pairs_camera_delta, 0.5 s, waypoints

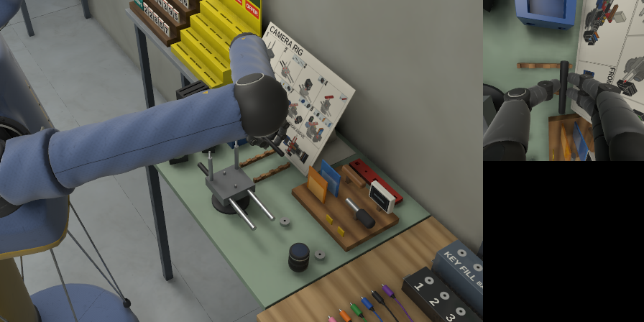R 83 -62 1860, 19 61 77, 83 -52 21, 9, tips 0 -16 176, 15 15 178, -15 15 178. Base. Camera 1342, -1 -71 -70

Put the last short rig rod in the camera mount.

position x=-107 y=-12 z=-51 rotation rx=-10.3 ry=-11.2 rz=+11.5 grip=-9 thumb thumb_x=+0 thumb_y=+16 thumb_z=-7 index index_x=+0 index_y=-14 index_z=-5 middle middle_x=+0 middle_y=-13 middle_z=-5 | base forward=+0 left=+0 turn_left=+0.0
